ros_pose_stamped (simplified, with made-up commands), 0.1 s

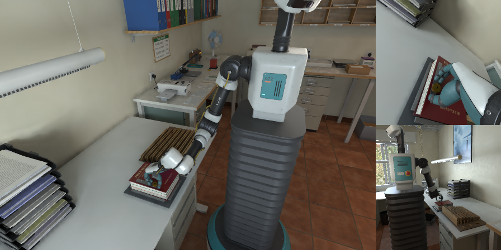R 349 -459 95, 2 -4 -100, -8 -100 3, 40, tips 18 15 125, 24 70 125, 7 70 125, -10 41 64, -22 39 58. Base. Camera 939 25 864, -77 -37 -51, -41 91 -4
pose: {position: {x: 0.3485, y: -0.4592, z: 0.0949}, orientation: {x: 0.999, y: -0.039, z: 0.011, w: 0.017}}
gripper: {position: 0.0397}
thumb: {thumb_x: 0.0183, thumb_y: 0.0154, thumb_z: 0.1248}
index: {index_x: 0.0241, index_y: 0.0697, index_z: 0.1253}
middle: {middle_x: 0.0066, middle_y: 0.0703, middle_z: 0.1250}
ring: {ring_x: -0.0103, ring_y: 0.0412, ring_z: 0.0644}
little: {little_x: -0.0220, little_y: 0.0395, little_z: 0.0577}
base: {forward: 0.0000, left: 0.0000, turn_left: 0.000}

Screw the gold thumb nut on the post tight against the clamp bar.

pose: {position: {x: 0.3468, y: -0.4590, z: 0.0947}, orientation: {x: 0.987, y: 0.157, z: 0.022, w: 0.028}}
gripper: {position: 0.0320}
thumb: {thumb_x: 0.0149, thumb_y: 0.0232, thumb_z: 0.1246}
index: {index_x: 0.0241, index_y: 0.0698, index_z: 0.1252}
middle: {middle_x: 0.0065, middle_y: 0.0705, middle_z: 0.1251}
ring: {ring_x: -0.0103, ring_y: 0.0413, ring_z: 0.0651}
little: {little_x: -0.0210, little_y: 0.0394, little_z: 0.0592}
base: {forward: 0.0000, left: 0.0001, turn_left: 0.000}
